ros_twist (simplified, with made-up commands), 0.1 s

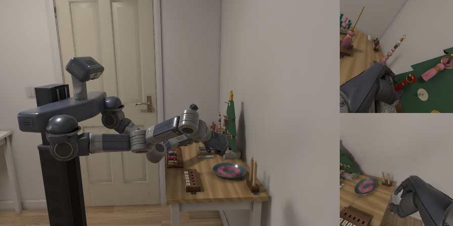R 652 -45 264, -14 55 -82, 97 25 1, 14, tips 15 26 124, 15 67 126, 7 43 75, -10 41 66, -22 39 59. L 651 613 103, 97 15 -21, 16 -99 0, 14, tips 15 -26 125, 15 -68 125, 7 -43 74, -10 -40 66, -21 -39 60. Base. Camera 720 -1040 664, -24 94 -24, 97 24 -2

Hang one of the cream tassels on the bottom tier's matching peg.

right_twist: {linear: {x: 0.000, y: 0.000, z: 0.000}, angular: {x: 0.00, y: 0.00, z: 0.00}}
right_gripper: {position: 0.015}
right_thumb: {thumb_x: 0.000, thumb_y: 0.000, thumb_z: 0.000}
right_index: {index_x: 0.000, index_y: 0.000, index_z: 0.000}
right_middle: {middle_x: 0.000, middle_y: 0.000, middle_z: 0.000}
right_ring: {ring_x: 0.000, ring_y: 0.000, ring_z: 0.000}
right_little: {little_x: 0.000, little_y: 0.000, little_z: 0.000}
left_twist: {linear: {x: -0.113, y: -0.026, z: 0.003}, angular: {x: 0.03, y: 0.06, z: 0.00}}
left_gripper: {position: 0.014}
left_thumb: {thumb_x: 0.000, thumb_y: 0.000, thumb_z: 0.000}
left_index: {index_x: 0.000, index_y: 0.000, index_z: 0.000}
left_middle: {middle_x: 0.000, middle_y: 0.000, middle_z: 0.000}
left_ring: {ring_x: 0.000, ring_y: 0.000, ring_z: 0.000}
left_little: {little_x: 0.000, little_y: 0.000, little_z: 0.000}
cmd_vel: {linear: {x: 0.000, y: 0.000}, angular: {z: 0.00}}
